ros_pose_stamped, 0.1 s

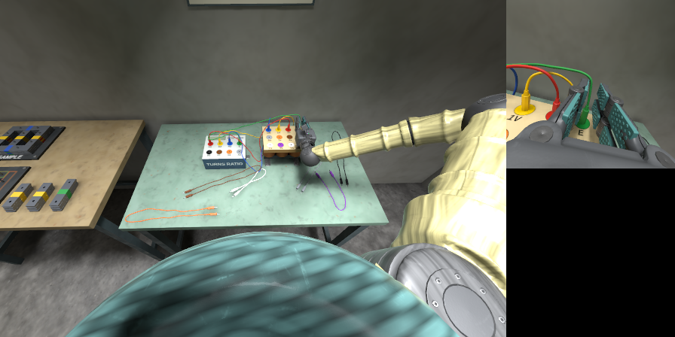R 770 -452 208, 97 -25 -3, -25 -97 -1, 18. Base. Head -16 53. Camera 122 -22 810, 58 -17 -80, -28 -96 0
pose: {position: {x: 0.7698, y: -0.4524, z: 0.2082}, orientation: {x: 0.712, y: -0.096, z: 0.690, w: 0.086}}
gripper: {position: 0.0179}
base: {forward: 0.0000, left: 0.0000, turn_left: 0.000}
head: {pan: -0.279, tilt: 0.924}

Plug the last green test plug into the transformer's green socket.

pose: {position: {x: 0.7464, y: -0.4466, z: 0.2111}, orientation: {x: 0.712, y: -0.096, z: 0.690, w: 0.086}}
gripper: {position: 0.0180}
head: {pan: -0.278, tilt: 0.924}
